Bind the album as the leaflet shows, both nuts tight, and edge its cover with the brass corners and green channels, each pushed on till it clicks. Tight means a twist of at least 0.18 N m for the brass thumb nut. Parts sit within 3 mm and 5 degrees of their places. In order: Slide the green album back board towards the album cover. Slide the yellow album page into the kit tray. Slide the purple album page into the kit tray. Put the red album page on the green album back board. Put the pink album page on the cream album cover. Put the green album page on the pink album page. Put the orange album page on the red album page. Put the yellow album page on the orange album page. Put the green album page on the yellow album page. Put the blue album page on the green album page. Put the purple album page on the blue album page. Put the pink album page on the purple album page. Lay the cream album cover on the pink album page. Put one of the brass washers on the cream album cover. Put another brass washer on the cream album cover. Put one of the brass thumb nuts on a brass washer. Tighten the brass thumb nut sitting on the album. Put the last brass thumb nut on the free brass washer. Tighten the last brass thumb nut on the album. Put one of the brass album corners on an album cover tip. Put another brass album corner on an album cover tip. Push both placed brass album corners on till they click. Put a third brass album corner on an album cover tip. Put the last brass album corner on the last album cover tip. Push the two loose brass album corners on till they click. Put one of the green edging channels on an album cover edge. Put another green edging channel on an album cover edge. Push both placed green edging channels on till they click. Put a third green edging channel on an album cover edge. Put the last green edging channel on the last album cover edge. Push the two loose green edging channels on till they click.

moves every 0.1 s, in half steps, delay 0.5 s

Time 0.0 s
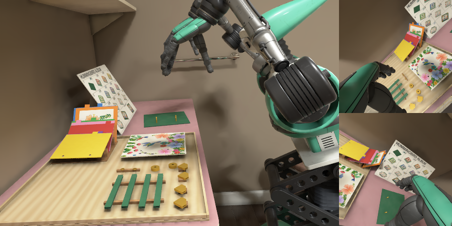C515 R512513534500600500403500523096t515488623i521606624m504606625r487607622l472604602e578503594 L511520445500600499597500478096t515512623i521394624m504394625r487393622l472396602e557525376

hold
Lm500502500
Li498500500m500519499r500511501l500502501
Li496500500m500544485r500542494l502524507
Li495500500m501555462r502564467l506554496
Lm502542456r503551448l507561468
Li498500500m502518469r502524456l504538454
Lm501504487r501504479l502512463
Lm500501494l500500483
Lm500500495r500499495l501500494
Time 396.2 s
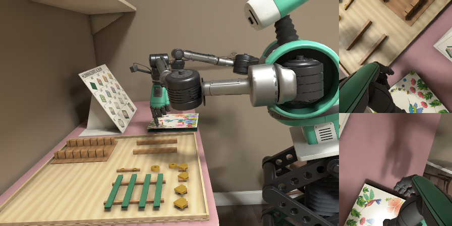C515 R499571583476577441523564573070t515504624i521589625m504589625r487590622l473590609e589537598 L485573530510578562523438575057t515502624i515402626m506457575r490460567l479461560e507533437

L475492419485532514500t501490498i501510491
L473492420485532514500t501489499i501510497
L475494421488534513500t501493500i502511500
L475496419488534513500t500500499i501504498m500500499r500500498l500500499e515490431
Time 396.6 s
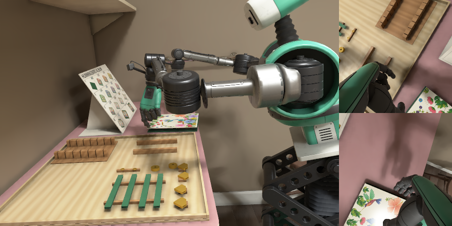C515 R499571583476577441523564573070t515504624i521589625m504589625r487590622l473590609e589536598 L478572512516584551547448571036t516486611i515415621m506457575r490460567l479461560e506530422

L475498419487532515500t499507500i500501500r500500499e520490431
L475502419487532515500t500502500i500502500e524496432
L477506419487532515500t500498500e527500433
L477512419488532513500m500500501l500500501e531502434
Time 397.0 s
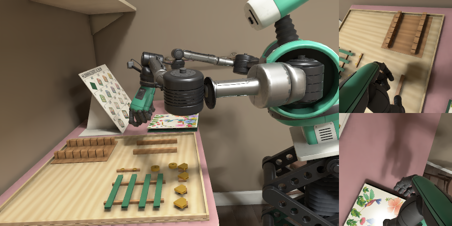C515 R499571583476577441523564573070t515504624i521589625m504589625r487590622l473590609e589537598 L473570497518590540566459563019t517476607i516427608m506457575r490460567l479461560e507529412

L475514421488532513500i500503499e535504436
L475520421487534515500t501490497i502510496m500500498r500499498l500499499e539506437
L477526419487534515500t500499500i500500501m500499500r500500501l501500500
L477532419487532515500t500498500i500502500m500500499r500499500
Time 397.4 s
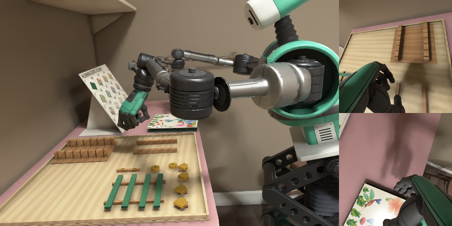C515 R499571583476577441523564573070t515504624i521589625m504589625r487590622l473590609e589537598 L467571477516595526585473545016t517476606i517433608m506457574r490460566l479461559e513528393

L475536419487532515500t500504502i499495502m500500501r500500501l500500501
L475540419487532515500t500502501
L478538424489530513500m500500501
L488524452493518508500
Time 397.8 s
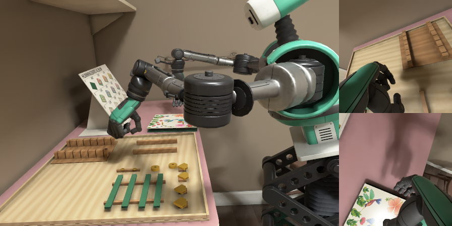C515 R499571583476577441523564573070t515504624i521589625m504589625r487590622l473590609e589537598 L461575459511599513596486524006t517469605i519440606m506457573r490460565l479461559e521529379

L497508482
hold
hold
hold
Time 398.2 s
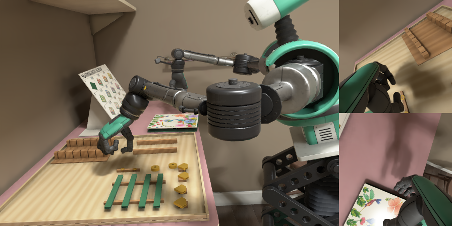C515 R499571583476577441523564573070t515504624i521589625m504589625r487590622l473590609e589537598 L455583441503600502600497501010t517471606i518435608m506457574r490460566l479461560e531532369

hold
L499498502
hold
hold
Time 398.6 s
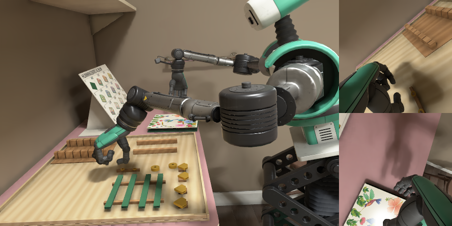C515 R499571583476577441523564573070t515504624i521589625m504589625r487590622l473590609e589537598 L454585437500600500600500496011t517472607i518435608m506456574r490460566l478461560e532532367

L500500500
hold
hold
L515510517
L530520532
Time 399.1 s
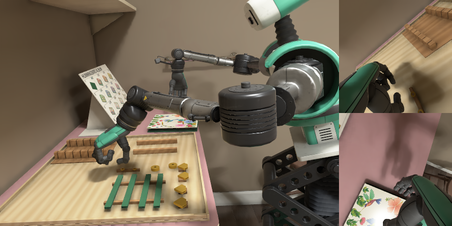C515 R499571583476577441523564573070t515504624i521589625m504589625r487590622l473590609e589537598 L454585437500600500600500496011t517472607i518435608m506456574r490460566l478461560e532532368

L526526529
L514526517
L506524506
L502518501
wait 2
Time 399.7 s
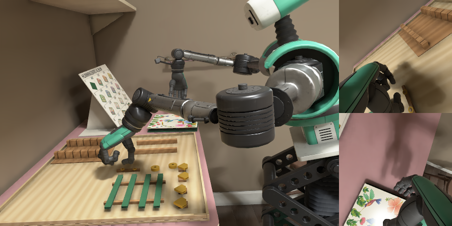C515 R499571583476577441523564573070t515504624i521589625m504589625r487590622l473590609e589537598 L458588442500600500600500496011t517472607i518435608m506456574r490460566l478461560e531533369

hold
L500502500
Li499499501
hold
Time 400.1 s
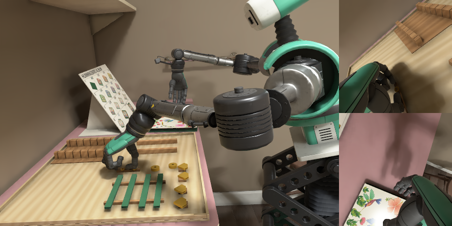C515 R499571583476577441523564573070t515504624i521589625m504589625r487590622l473590609e589537598 L459592443500600500600500496011t517472606i518435607m506456574r490460566l478461560e530534369

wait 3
Li499498501
hold
hold
L502502501500502500500
L504502501
hold
L501502503
hold
hold
Lt500497500i500502501
Lt500495500i500505500
